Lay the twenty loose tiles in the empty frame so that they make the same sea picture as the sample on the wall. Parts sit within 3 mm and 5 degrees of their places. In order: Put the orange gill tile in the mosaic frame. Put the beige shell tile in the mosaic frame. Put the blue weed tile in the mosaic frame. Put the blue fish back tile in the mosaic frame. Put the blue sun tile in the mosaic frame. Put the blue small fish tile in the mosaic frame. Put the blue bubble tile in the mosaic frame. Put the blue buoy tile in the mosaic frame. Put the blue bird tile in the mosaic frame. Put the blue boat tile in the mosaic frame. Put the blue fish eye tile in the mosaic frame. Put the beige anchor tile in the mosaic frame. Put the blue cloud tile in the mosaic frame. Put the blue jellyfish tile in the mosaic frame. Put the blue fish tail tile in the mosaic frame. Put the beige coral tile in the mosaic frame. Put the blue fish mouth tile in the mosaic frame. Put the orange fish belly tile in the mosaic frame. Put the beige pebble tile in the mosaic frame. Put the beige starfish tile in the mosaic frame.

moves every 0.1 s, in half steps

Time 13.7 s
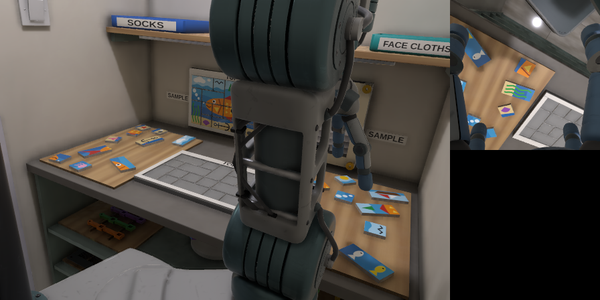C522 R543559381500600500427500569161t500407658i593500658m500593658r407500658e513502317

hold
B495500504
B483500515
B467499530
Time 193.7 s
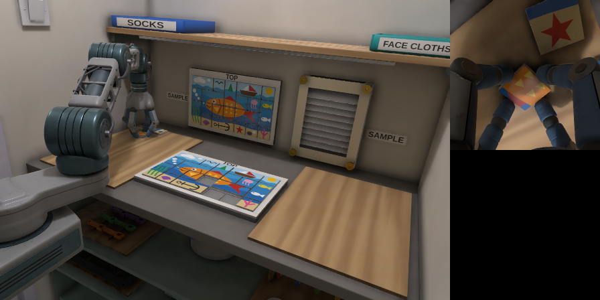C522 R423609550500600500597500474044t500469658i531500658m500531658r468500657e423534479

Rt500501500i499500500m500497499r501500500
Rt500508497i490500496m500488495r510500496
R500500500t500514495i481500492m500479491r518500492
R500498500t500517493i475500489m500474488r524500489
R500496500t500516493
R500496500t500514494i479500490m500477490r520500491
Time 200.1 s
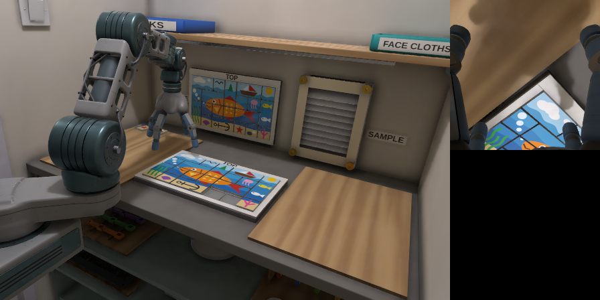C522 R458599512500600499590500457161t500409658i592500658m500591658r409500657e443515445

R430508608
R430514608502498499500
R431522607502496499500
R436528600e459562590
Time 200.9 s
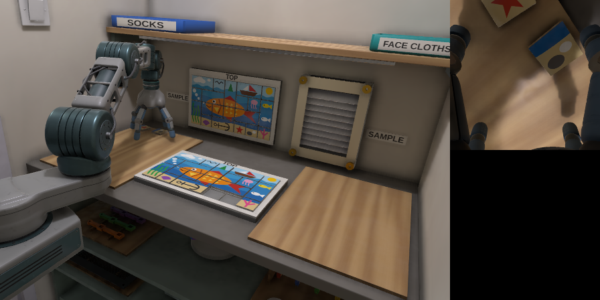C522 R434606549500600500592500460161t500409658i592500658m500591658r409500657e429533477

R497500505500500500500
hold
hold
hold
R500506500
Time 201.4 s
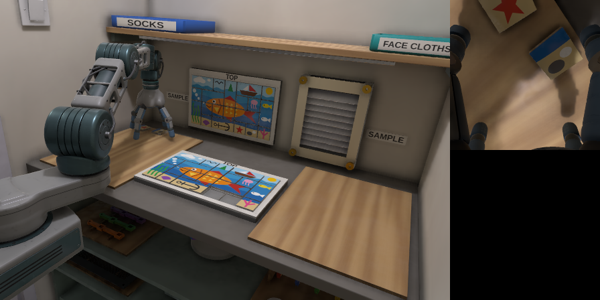C522 R434606549500600500592500460161t500409658i592500658m500591658r409500657e428534478

R500510500
R500512500
R500510500
R500508500
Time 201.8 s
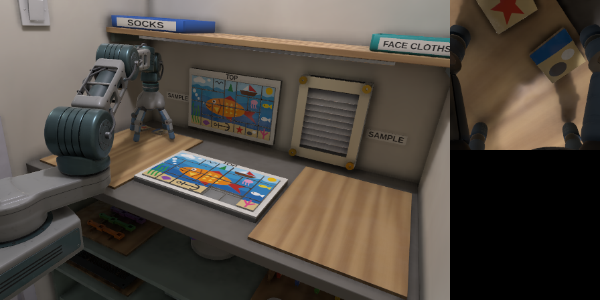C522 R434608549500600500592500460161t500409658i592500658m500591658r409500657e428535478

R500506500
R500502497
R498500494
R495500487
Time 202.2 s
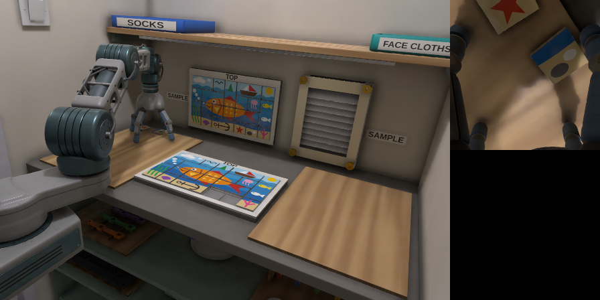C522 R433609549500600500592500460161t500409658i592500658m500591658r409500657e428534478

R491500479
R490498477
R491498479
R493500485
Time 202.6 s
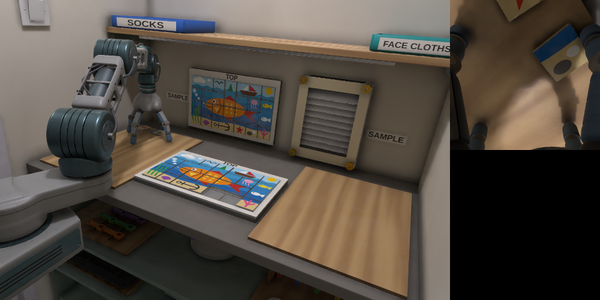C522 R432609545500600500592500460161t500409658i592500658m500591658r409500657e428531474

R495498491
R498490497
R501480502
R502480503
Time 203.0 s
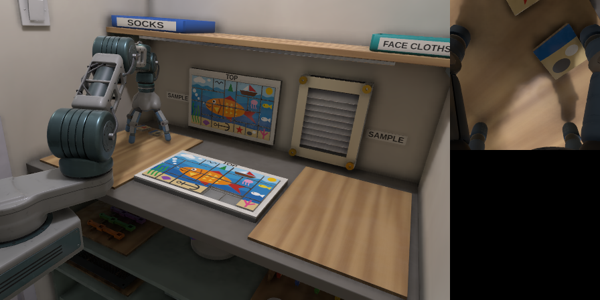C522 R431607544500600500592500460161t500409658i592500658m500591658r409500657e428529473

R501488502t500506500i494500500m500494500r506500500
R500494500t500512500i488500500m500488500r512500500
R502496503m500488500r512500500
R503498508500502500500t500511500i489500500m500489500r511500500
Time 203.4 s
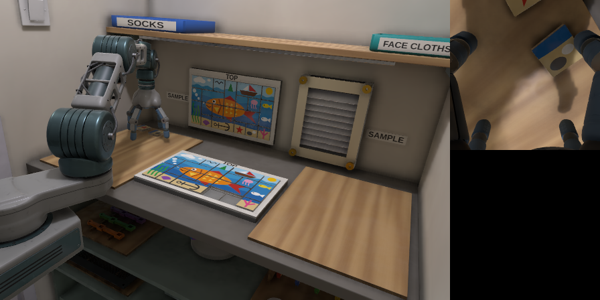C522 R431605544500600500592500460144t500419658i582500658m500582658r418500658e428529473

R505504513500504500500t500511500i489500500m500489500r511500500
R507508522500504500500t500511500i489500500m500489500r511500500
R511510527500504500500t500511500i489500500m500489500r511500500
R513506530500506500500t500511500i489500500m500489500r511500500
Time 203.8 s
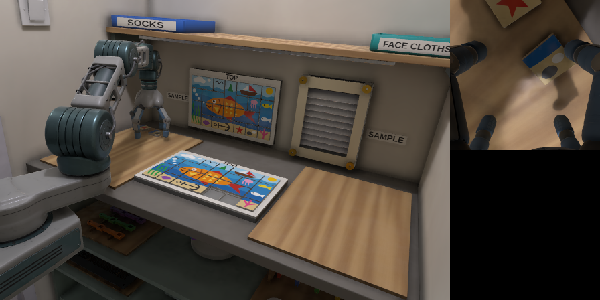C522 R433606548500600500590500457119t500432658i570500658m500570658r431500658e428533477

R515502532500506500500t500511500i489500500m500489500r511500500
R513498533500506500500t500511500i489500500m500489500r511500500
R512498531502506499500t500511500i489500500m500489500r511500500
R511496524502506499500t500512500i489500500m500489500r512500500
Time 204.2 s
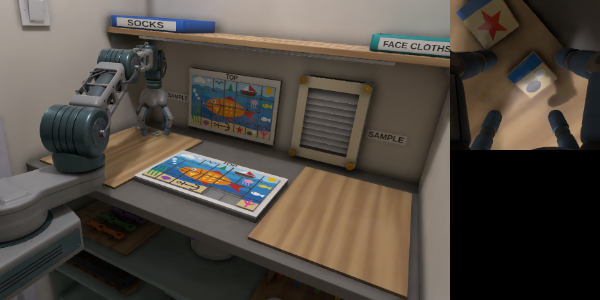C522 R436606555500600500588500453093t500445658i558500658m500557658r443500658e427539483

R508492517t500512500i488500500m500488500r512500500
R506492511500502500500t500512500i488500500m500488500r512500500
R502494506t500506500i488500500m500489500r511500500
Rt500504500i494500500m500494500r506500500
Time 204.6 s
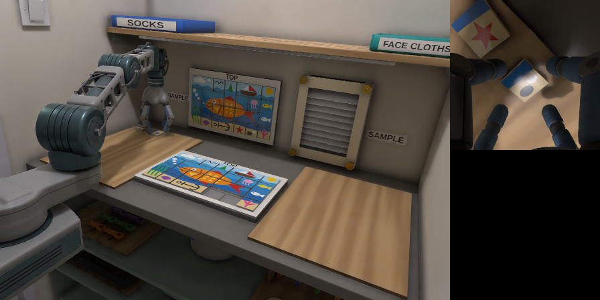C522 R437605557500600500587500452066t500459658i545500658m500544658r456500658e426542486

R500498500t500502499i498500499m500498499r502500499
Ri497500500m500498500r502500500
hold
Ri498500500m500498500
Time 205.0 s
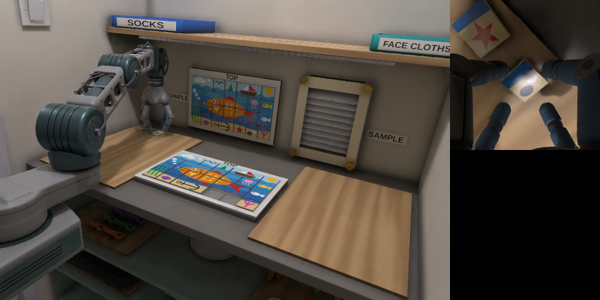C522 R437604557500600500587500452060t500461657i540500658m500540658r460500658e426542486

R500504500
R500512500500502500500
R500518500
R500518500
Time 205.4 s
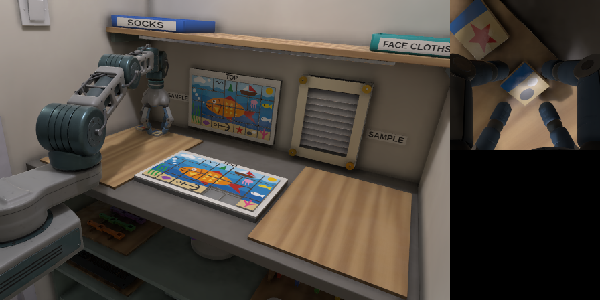C522 R437607557500600500587500451060t500461657i540500658m500540658r461500658e426542486

R500514500t500504501i495500500m500495500r506500500
R500512500e504508499
Rt500504501i495500500m500495500r506500500
Rt500506500i495500500m500495500r506500500
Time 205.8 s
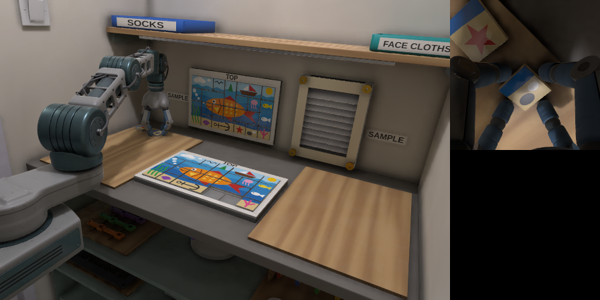C522 R437609557500600500587500451051t500465658i535500658m500535658r466500658e427544486

Rt500506500i495500500m500495500r506500500
Rt500506500i495500500m500495500r506500500
Ri495500500m500495500r503500500
Rt500505498i493500498m500493498r507500497
Rt500511495i484500493m500484493r517500493
Rt500517492i476500488m500476488r525500488
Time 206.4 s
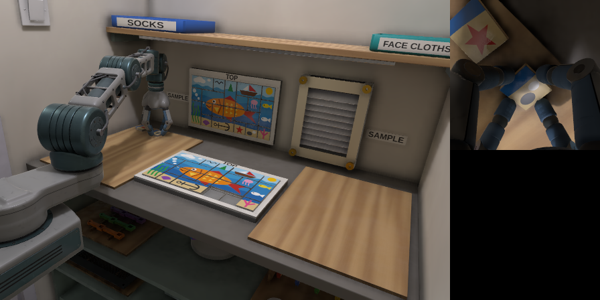C522 R437609557500600500587500451042t500470658i531500658m500531658r470500658e427543486

Ri475500488m500475488r525500488
R500498500i476500489m500476489
R500502500t500508497i485500494m500486494r516500493
R500500500t500509496i484500493m500485493r517500492
